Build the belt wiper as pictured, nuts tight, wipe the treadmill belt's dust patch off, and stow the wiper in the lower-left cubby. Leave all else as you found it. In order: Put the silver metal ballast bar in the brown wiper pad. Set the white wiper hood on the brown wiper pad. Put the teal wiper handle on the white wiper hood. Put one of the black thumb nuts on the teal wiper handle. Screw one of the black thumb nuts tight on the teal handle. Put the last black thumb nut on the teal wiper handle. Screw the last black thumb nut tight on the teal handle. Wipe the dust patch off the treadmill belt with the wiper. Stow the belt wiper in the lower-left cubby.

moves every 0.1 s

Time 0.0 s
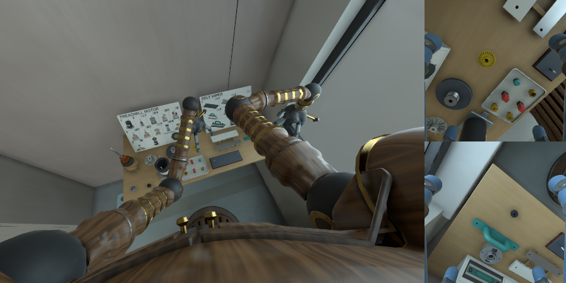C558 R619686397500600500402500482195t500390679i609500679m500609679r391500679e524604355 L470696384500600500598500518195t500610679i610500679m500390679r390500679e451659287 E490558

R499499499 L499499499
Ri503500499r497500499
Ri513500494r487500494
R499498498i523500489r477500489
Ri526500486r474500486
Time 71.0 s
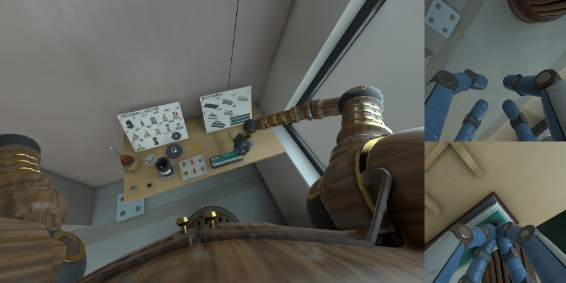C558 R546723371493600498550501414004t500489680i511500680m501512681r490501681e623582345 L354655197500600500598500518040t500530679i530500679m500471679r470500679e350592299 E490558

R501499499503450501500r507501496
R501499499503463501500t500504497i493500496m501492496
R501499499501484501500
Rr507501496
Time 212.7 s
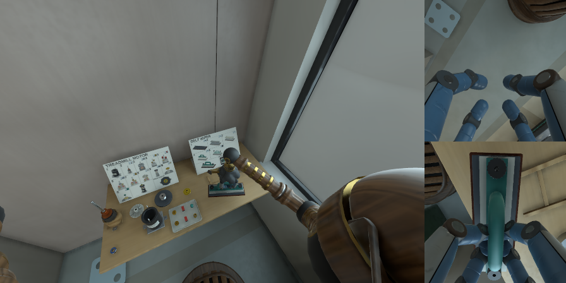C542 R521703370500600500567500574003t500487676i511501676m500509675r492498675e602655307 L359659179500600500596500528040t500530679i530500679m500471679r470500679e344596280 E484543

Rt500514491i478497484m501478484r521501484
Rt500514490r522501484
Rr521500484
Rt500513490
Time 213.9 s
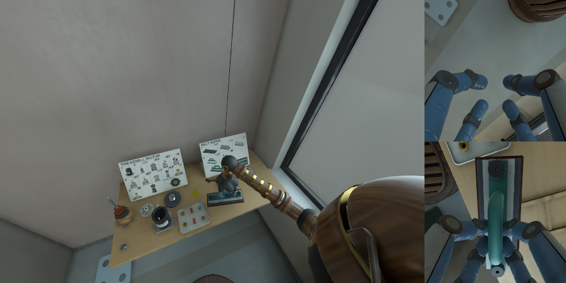C540 R518704368499600500566501575021t500477679i518502681m502518680r483498680e600656306 L359660175500600500596500530040t500530679i530500679m500471679r470500679e342597274 E483540

Rt500522487i469497478m498469479r532502479 B460540555
Rt500521488i468496478m497470479r530503479 B457544560
Rt500515491i474497481m499477483r522504484 B454546563
Ri476498483m500478485r521503485 B453546565
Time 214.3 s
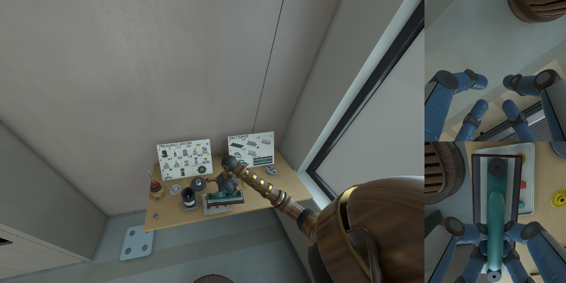C540 R519704369500600500566500575004t500485675i511501676m500509675r492497675e601656307 L360660175500600500596500530040t500530679i530500679m500471679r470500679e343597276 E483540

B453546565
Rt500513492 B454546563
B457544560
B461539555
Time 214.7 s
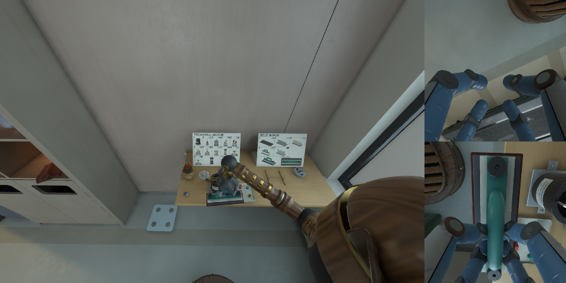C540 R519703370500600500566500575004t500485675i511501676m500509675r492497675e602656309 L360660176500600500596499530040t500530679i530500679m500471679r470500679e344597277 E483540

B466535548
B471530540
B478523531
B485516522
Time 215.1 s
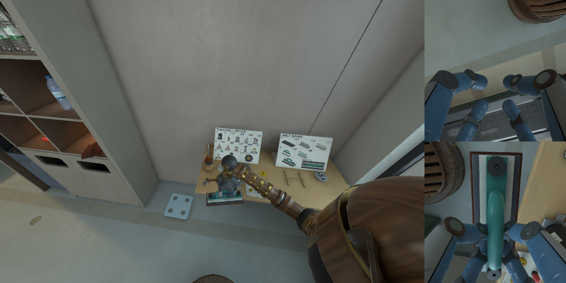C540 R520703371500600500566500575004t500485675i511500676m500509675r492497675e602656310 L360660177500600501596499530040t500530679i530500679m500471679r470500679e345597279 E483540

B492509512
Rt500514492 B499503504
B504501503
B507503506
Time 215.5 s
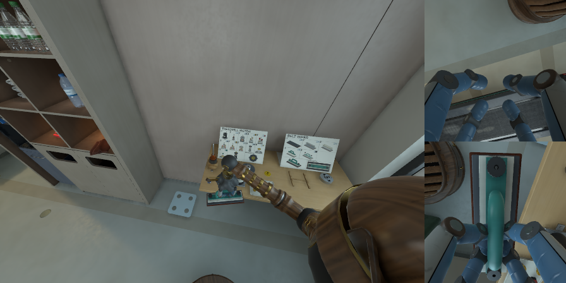C540 R519704371500600500566500575004t500486675i511500676m500509675r492497675e600656309 L360660177500600500596500530040t500530679i530500679m500471679r470500679e344597278 E483540

B510507510
Rt500514491r522502484 B514509514
B518511518
B521514521
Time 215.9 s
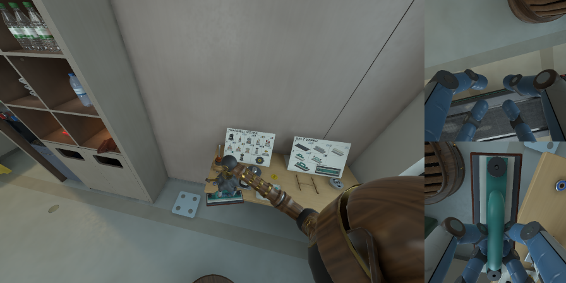C540 R519703370500600500566500575004t500486675i511500676m500509675r492498675e600656309 L359660176500600500596500530040t500530679i530500679m500471679r470500679e343597278 E483540

Ri476498484 B524516524
B528517527
B531519530
B533521534
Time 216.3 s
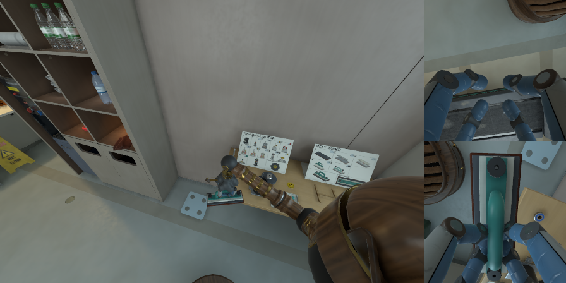C540 R518704370500600500566500575004t500486675i511500676m500509675r492498675e600656308 L359660176500600500596500530040t500530679i530500679m500471679r470500679e343597277 E483540

B536524537
B539526539
B541527541
B543528544
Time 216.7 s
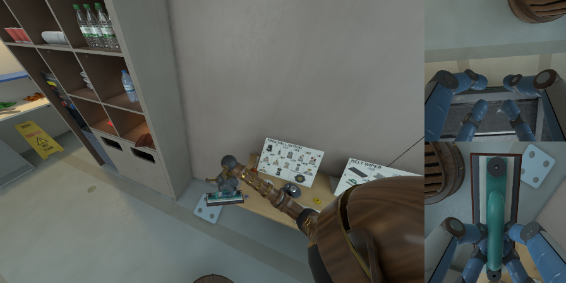C540 R519704370500600500566500575004t500486675i511500676m500509675r492498675e600656308 L359660176500600500596500530040t500530679i530500679m500471679r470500679e343597277 E483540

B545530547
B547532549
B549533550
B551534551
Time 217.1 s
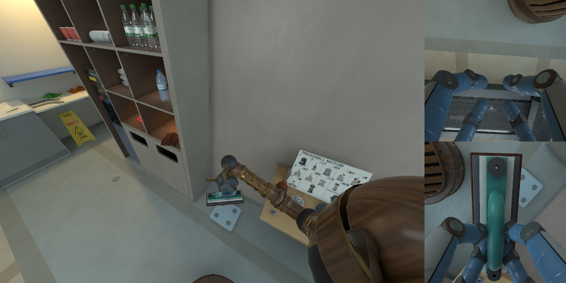C540 R519704370500600500566500575004t500486675i511500676m500509675r492498675e600656308 L359660176500600500596500530040t500530679i530500679m500471679r470500679e343597277 E483540

B552535553
B553536555
B554536556
B555537556
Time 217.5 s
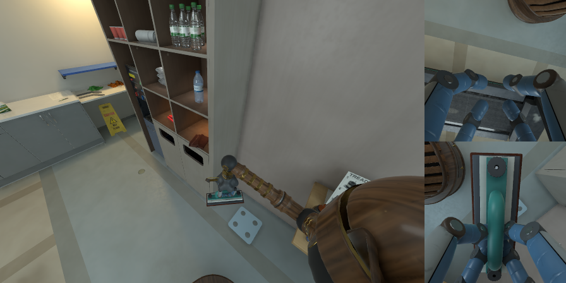C540 R519704369500600500566500575004t500486675i511500676m500509675r492498675e600656308 L360660176500600500596500530040t500530679i530500679m500471679r470500679e343597277 E483540

B555537556
B555538557
Rt500515491i477498485 B555538557
B556537557
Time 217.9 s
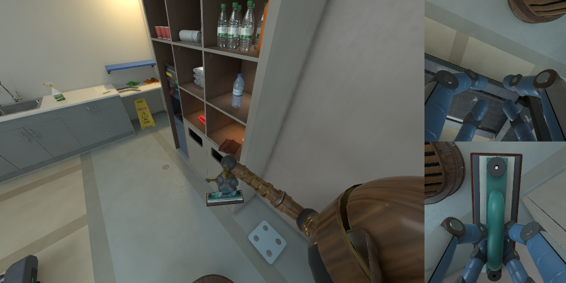C540 R519704369500600500566500575004t500486675i511500676m500509675r492498675e600656308 L360660176500600500596500530040t500530679i530500679m500471679r470500679e343597276 E483540

B555537556
Rt500514491i477498484 B554537556
B553536555
B553535554
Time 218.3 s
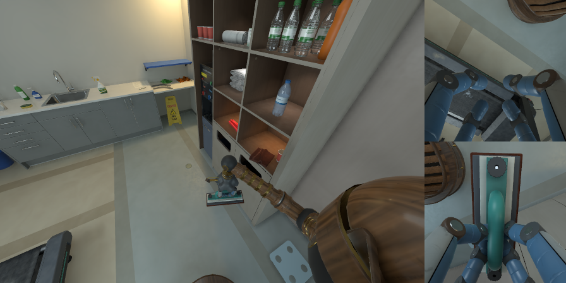C540 R519704369500600500566500575004t500486675i511500676m500509675r492498675e601656308 L360660176500600500596500530040t500530679i530500679m500471679r470500679e343597276 E483540

B551534552
B550533551
B548532549
B546531547
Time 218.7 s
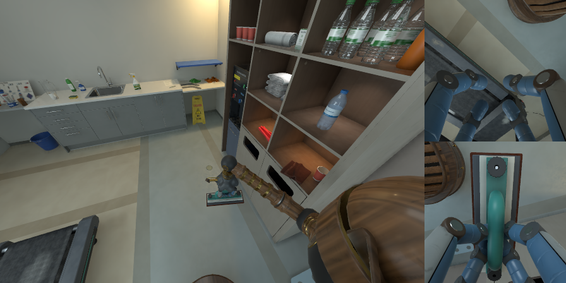C540 R519704369500600500566500575004t500486675i511500676m500509675r492498675e601656308 L360660176500600500596500530040t500530679i530500679m500471679r470500679e343597276 E483540

B544530545
B542528543
B540526540
B537524537
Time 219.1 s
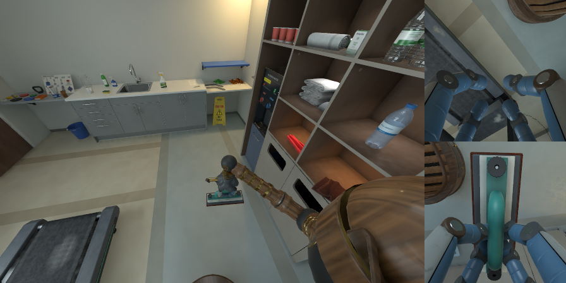C540 R519703369500600500566500575004t500486675i511500676m500509675r492498675e601656308 L360660176500600500596500530040t500530679i530500679m500471679r470500679e344597276 E483540

B534522535
B531520532
B529518529
B525516525
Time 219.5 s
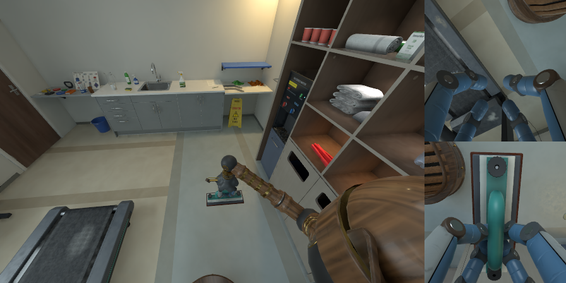C540 R519703369500600500566500575004t500486675i511500676m500509675r492498675e601656308 L360660176500600500596500530040t500530679i530500679m500471679r470500679e344597276 E483540

B522514522
B519512519
B516510516
B512507512
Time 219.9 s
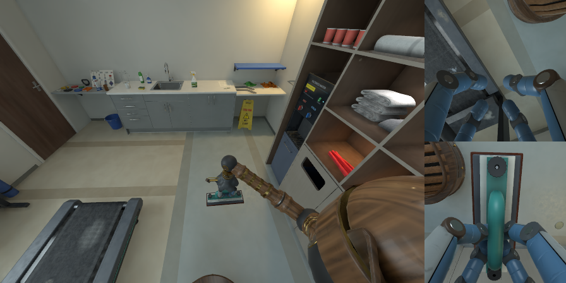C540 R519704369500600500566500575004t500486675i511500676m500509675r492498675e601656308 L360660176500600500596500530040t500530679i530500679m500471679r470500679e344597276 E483540

B508505508
B504503504
hold
hold
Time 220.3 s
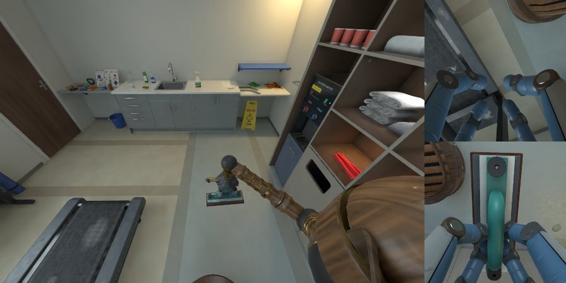C540 R519703369500600500566500575004t500486675i511500676m500509675r492498675e601656308 L360660176500600500596500530040t500530679i530500679m500471679r470500679e344597276 E483540

hold
hold
hold
hold
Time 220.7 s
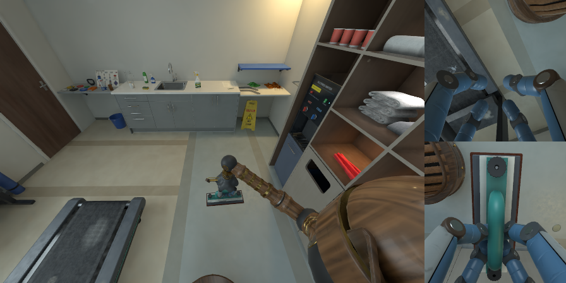C540 R519704370500600500566500575004t500486675i511500676m500509675r492498675e600656308 L360660176500600500596500530040t500530679i530500679m500471679r470500679e343597277 E483540

B501500502
B505500507
B511500514
B518499522
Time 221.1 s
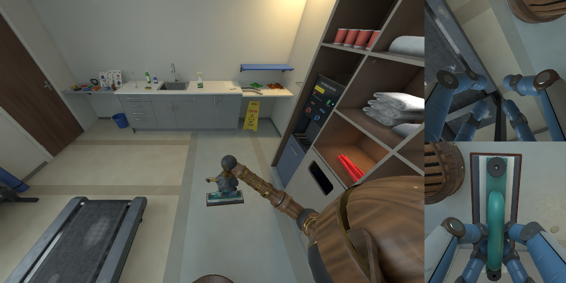C540 R519703370500600500566500575004t500486675i511500676m500509675r492498675e600656309 L359660177500600500596500530040t500530679i530500679m500471679r470500679e343597278 E483540

B523499529
B528500536
B533500542
B538499548
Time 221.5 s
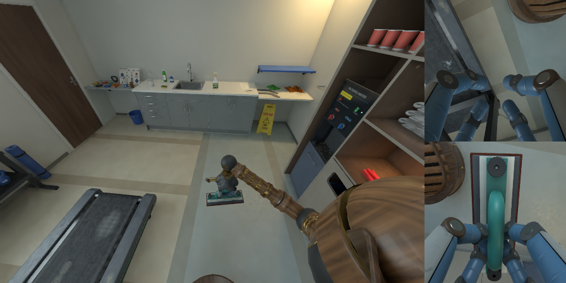C540 R519704370500600500566500575004t500486675i511500676m500509675r492498675e600656309 L359660177500600500596500530040t500530679i530500679m500471679r470500679e343597278 E483540

B542500554
B545501558
B548500562
B550500565
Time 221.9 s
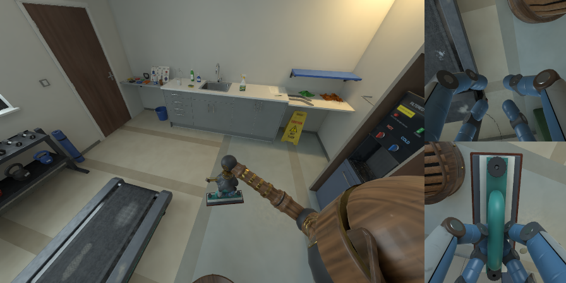C540 R519704370500600500566500575004t500486675i511500676m500509675r492498675e600656309 L359660176500600500596500530040t500530679i530500679m500471679r470500679e343597277 E483540

B552501567
B553501568
B554501569
B554501569
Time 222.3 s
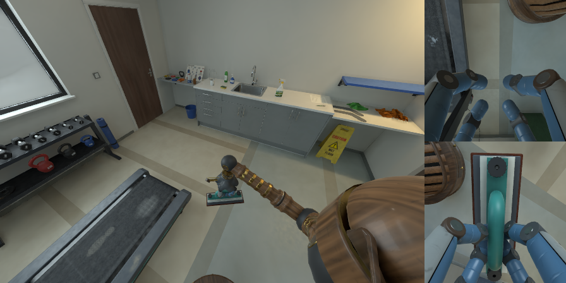C540 R519704370500600500566500575004t500486675i511500676m500509675r492498675e600656308 L359660176500600500596500530040t500530679i530500679m500471679r470500679e343597277 E483540

B552500567
B550500565
B548501563
B546500559
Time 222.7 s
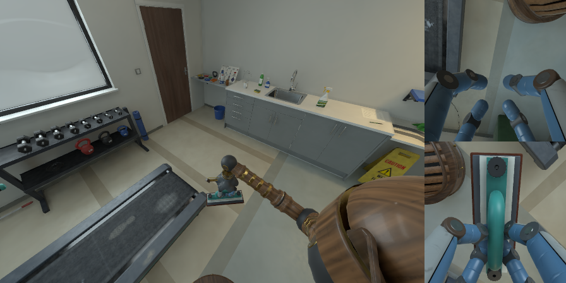C540 R519704369500600500566500575004t500486675i511500676m500509675r492498675e600656308 L360660176500600500596500530040t500530679i530500679m500471679r470500679e343597276 E483540

B542500554
B538500549
B534500544
B529499538
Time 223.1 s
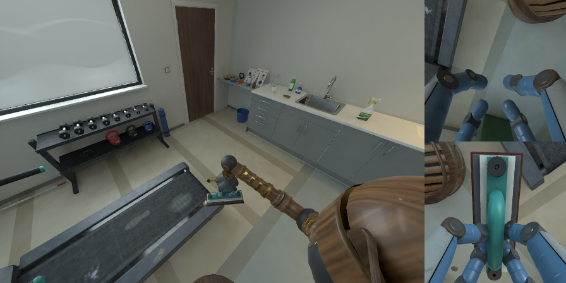C540 R519704369500600500566500575004t500486675i511500676m500509675r492498675e601656307 L360660176500600500596500530040t500530679i530500679m500471679r470500679e343597276 E483540

B524499531
B518500523
B512500516
B506500508
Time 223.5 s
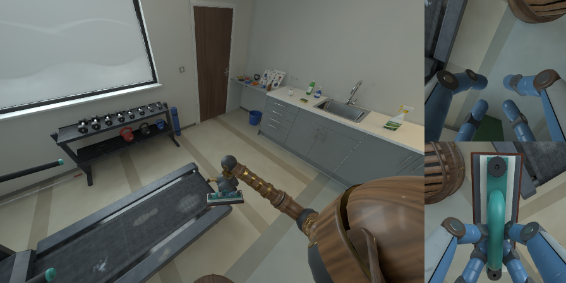C540 R519704369500600500566500575004t500486675i511500676m500509675r492498675e601656307 L360660175500600500596500530040t500530679i530500679m500471679r470500679e343597275 E483540

B503499505
B502497509
B504493518
B507489528
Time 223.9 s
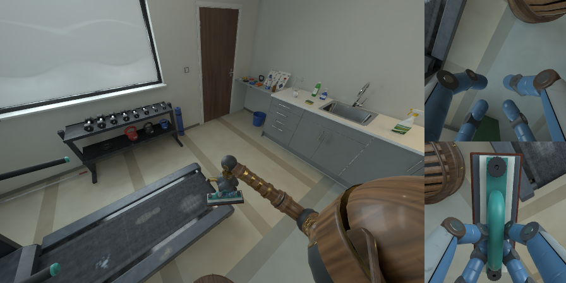C540 R519703370500600500566500575004t500486675i511500676m500509675r492498675e601656309 L360660176500600500596500530040t500530679i530500679m500471679r470500679e344597278 E483540

B510486538
B512484547
B513482554
B515479561
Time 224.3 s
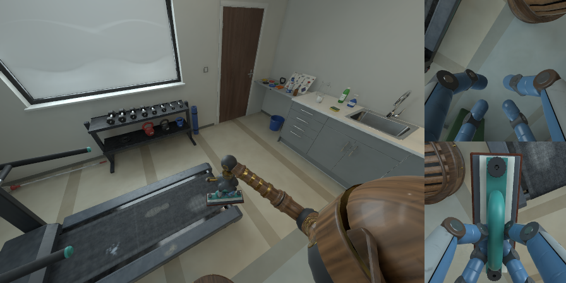C540 R519704370500600500566500575004t500486675i511500676m500509675r492498675e600656308 L360660176500600500596500530040t500530679i530500679m500471679r470500679e344597277 E483540

B517477567
B518476572
B519475576
B520473578
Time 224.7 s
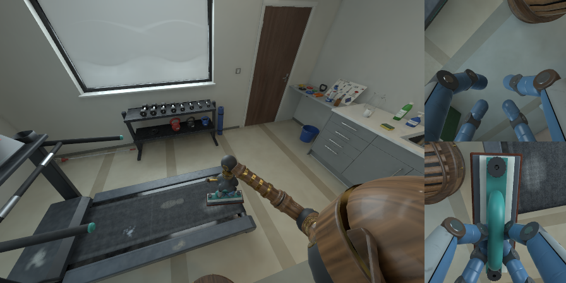C540 R519704370500600500566500575004t500486675i511500676m500509675r492498675e600656309 L359660176500600500596500530040t500530679i530500679m500471679r470500679e343597277 E483540

B520473579
B520474579
B519474578
B519475575
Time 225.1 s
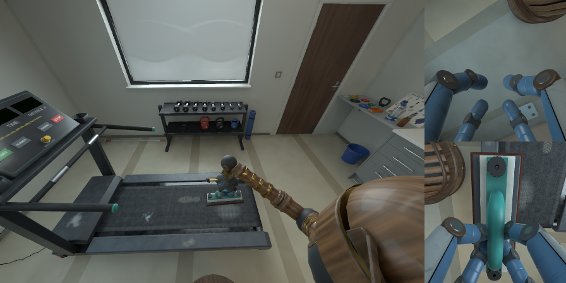C540 R519704370500600500566500575004t500486675i511500676m500509675r492498675e600656308 L360660176500600500596500530040t500530679i530500679m500471679r470500679e343597277 E483540

B518476570
B516478565
B514480559
B513483551
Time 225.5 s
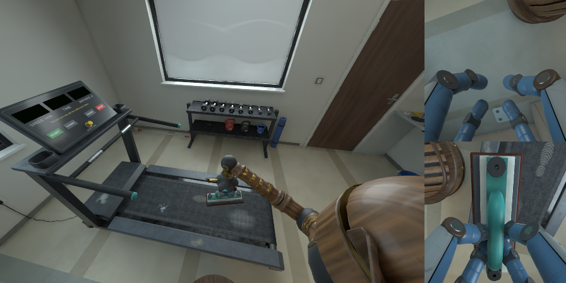C540 R519704369500600500566500575004t500486675i511500676m500509675r492498675e600656308 L360660176500600500596500530040t500530679i530500679m500471679r470500679e343597276 E483540

B511485543
B508488535
B505491525
B503495515
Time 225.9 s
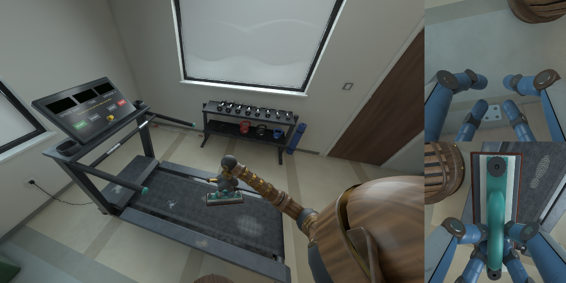C540 R519704369500600500566500575004t500486675i511500676m500509675r492498675e600656308 L360660176500600500596500530040t500530679i530500679m500471679r470500679e343597276 E483540

hold
hold
hold
hold
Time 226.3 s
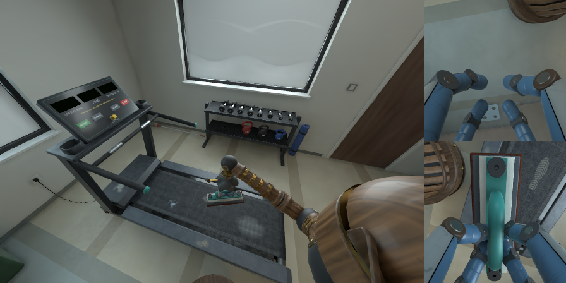C540 R519703370500600500566500575004t500486675i511500676m500509675r492498675e601656308 L360660176500600500596500530040t500530679i530500679m500471679r470500679e343597277 E483540

hold
hold
hold
hold
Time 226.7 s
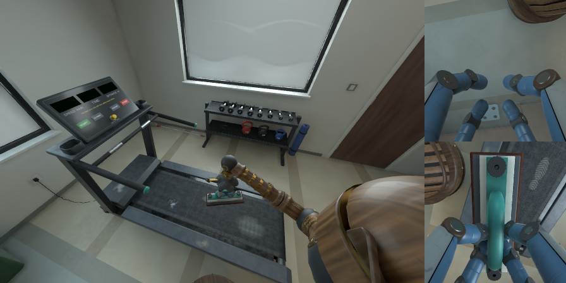C540 R519704370500600500566500575004t500486675i511500676m500509675r492498675e600656308 L360660176500600500596500530040t500530679i530500679m500471679r470500679e343597277 E483540

hold
R501499499 L501501499
R501502499e499504502 L501505499e502505503
R501505499e499509503 L501508499e502509503
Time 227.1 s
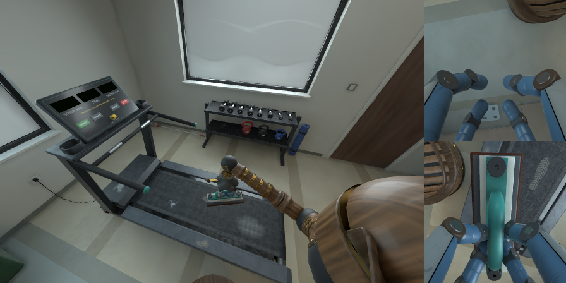C540 R519704370500600500566500575004t500486675i511500676m500509675r492498675e600655308 L360661176500600500596500530040t500530679i530500679m500471679r470500679e344597277 E483540

R501508499e499512503 L501510499e501512503
R501511499e499514503 L501513499e501514503
R501514499e499517502 L501517499e502517503
R501517499e499519502 L501520499e502520503
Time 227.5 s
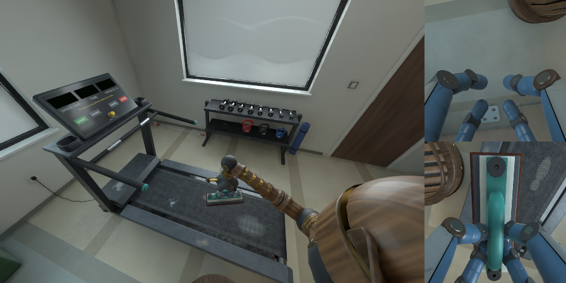C540 R519704370500600500566500575004t500486675i511500676m500509675r492498675e600655308 L359660176500600500596500530040t500530679i530500679m500471679r470500679e343596277 E483540

R501520499e499520502 L501522499e502522503
R501522499e499521501 L501525499e503523503
R501522499e499521500 L501525499e503523503
R501518499e499520501 L502521499e502521503
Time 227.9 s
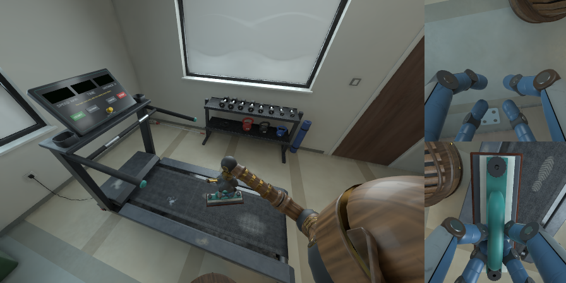C540 R519706370500600500566500575004t500486675i511500676m500509675r492498675e600655308 L359662176500600500596500529040t500530679i530500679m500471679r470500679e344597277 E483540

R501516499e499519503 L502518499e501519503
R501517499e499520502 L501520498e501520503
R501518499e499520502 L501521498e502521503
R501516499e499519503 L501519499e502520503
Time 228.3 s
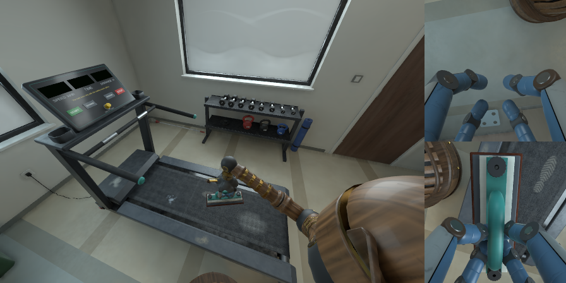C540 R519705370500600500566500575004t500486675i511500676m500509675r492498675e600655308 L360662176500600500596500530040t500530679i530500679m500471679r470500679e344597277 E483540

R501516499e499519503 L501519499e502520503
R501516499e499519502 L501519499e501519503
R501518499e499519502 L501520499e502520503
R501517499e499519502 L501519499e502520503
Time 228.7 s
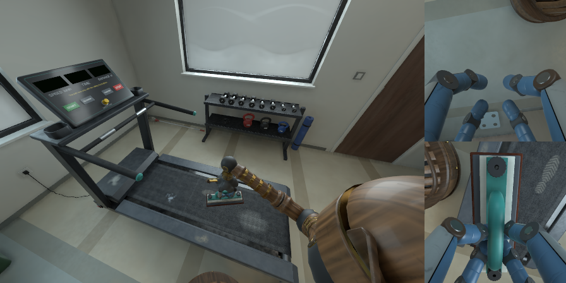C540 R519706370500600500566500575004t500486675i511500676m500509675r492498675e600655308 L359662176500600500596500530040t500530679i530500679m500471679r470500679e344597277 E483540

R501516499e499519502 L501519499e501519503
R501516499e499519503 L501518499e501519503
R501518499e499520502 L501520499e502521503
R501518499e499520502 L501520499e502521503
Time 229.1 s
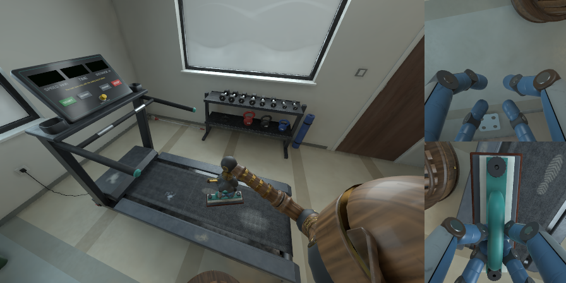C540 R519706370500600500566500575004t500486675i511500676m500509675r492498675e600655308 L359662176500600500596500530040t500530679i530500679m500471679r470500679e344597277 E483540

R501516499e499520502 L501519499e501520503
R501517499e499520502 L501521499e501520503
R500518499e499520502 L501521499e502520503
R500517500e499519503 L501519499e502520503
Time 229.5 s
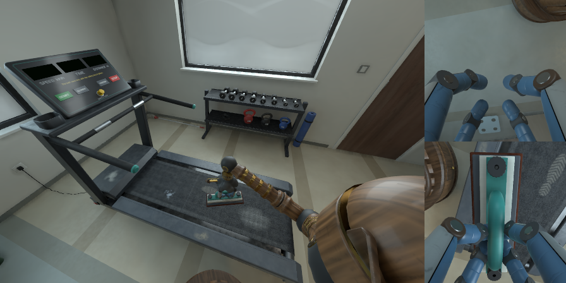C540 R519705370500600500566500575004t500486675i511500676m500509675r492498675e600655308 L359662176500600500596500530040t500530679i530500679m500471679r470500679e344597277 E483540

R501516500e499519503 L501518499e501519503
R501517499e499520502 L501520499e501520503
R501517499e499520502 L501520499e501521503
R501518499e499520502 L501520499e502521503
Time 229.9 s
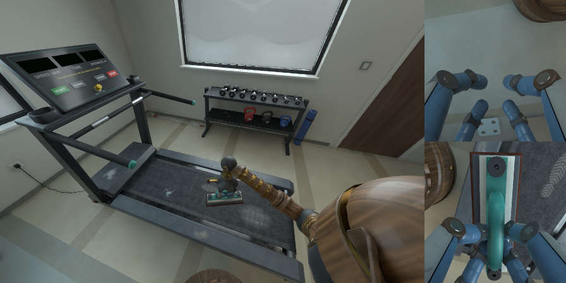C540 R519705370500600500566500575004t500486675i511500676m500509675r492498675e600655308 L359662176500600500596500530040t500530679i530500679m500471679r470500679e344597277 E483540

R501517499e499520502 L501519499e501520503
R501517499e499520502 L501520499e501520502
R501517499e499520502 L501520499e501521502
R501517499e499520502 L501520499e502521503
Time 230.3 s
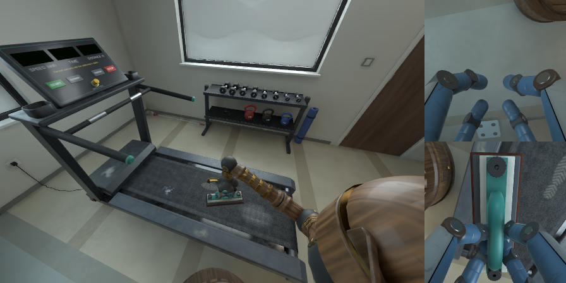C540 R519705370500600500566500575004t500486675i511500676m500509675r492498675e600655308 L360662176500600500596500530040t500530679i530500679m500471679r470500679e344597277 E483540

R500518499e499520502 L501521499e502521503
R500518500e499520502 L501520499e502520503
R501517500e499520502 L501520499e501520503
R501517499e500520502 L501520500e501520503
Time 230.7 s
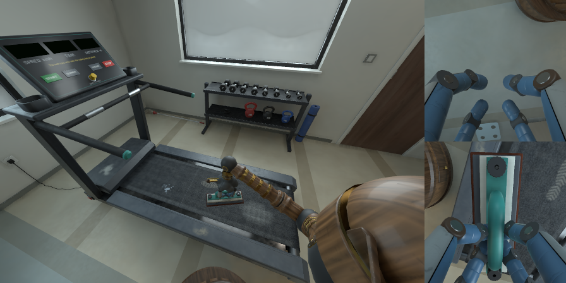C540 R519705370500600500566500575004t500486675i511500676m500509675r492498675e600656308 L360662176500600500596500530040t500530679i530500679m500471679r470500679e344598278 E483540

R501518499e500520502 L501520499e501521503
R501517499e499520502 L501520499e501521502
R501518499e499520502 L501521499e502521502
R500518499e499520502 L501520499e502521503
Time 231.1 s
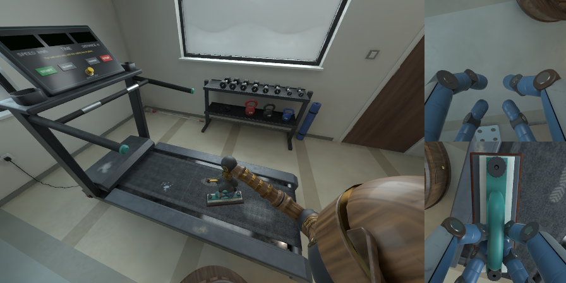C540 R519705370500600500566500575004t500486675i511500676m500509675r492498675e600655308 L360662176500600500596500530040t500530679i530500679m500471679r470500679e344597278 E483540

R500515500e499519503 L501518499e501519502
R501512500e499518503 L501515499e500517502
R501509499e500516503 L500512499e500514502
R501506499e500511503 L500508499e501510502
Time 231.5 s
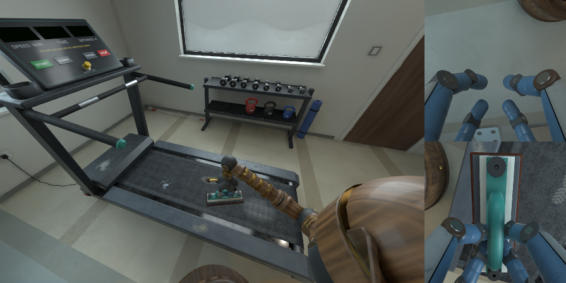C540 R519703370500600500566500575004t500486675i511500676m500509675r492498675e600655308 L359660176500600500596500530040t500530679i530500679m500471679r470500679e343596277 E483540

R501502500e499506501 L501505499e501506503
R501500500e499502501
hold
hold
